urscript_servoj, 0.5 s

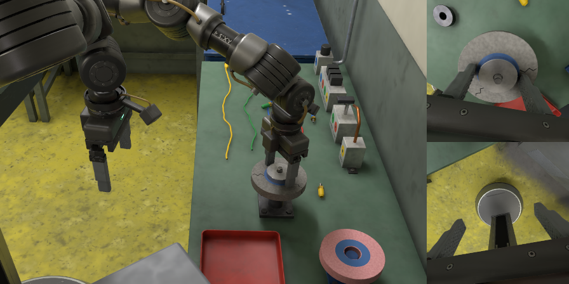R joints 121 9 -107 127 -63 17 -153, 381 -71 253, 0 0 -100, 0 -100 0, 110. L joints 94 -8 -137 33 -62 40 -3, 684 118 114, 0 0 -100, 60 -80 0, 70. Torso joints 808. Camera 657 -711 842, -12 77 -62, 99 16 1
servoj([2.1042, 0.1653, -1.8650, 2.2189, -1.0945, 0.3021, -2.6639]) # right
rq_move(0) # right
servoj([1.6322, -0.1436, -2.3892, 0.5804, -1.0898, 0.7055, -0.0468]) # left
rq_move(93) # left
set_torso([0.808])

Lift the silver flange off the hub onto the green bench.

servoj([2.1047, 0.1655, -1.8643, 2.2214, -1.0943, 0.3013, -2.6617]) # right
servoj([1.6585, -0.1364, -2.3754, 0.6027, -1.1082, 0.7046, -0.0498]) # left
rq_move(134) # left
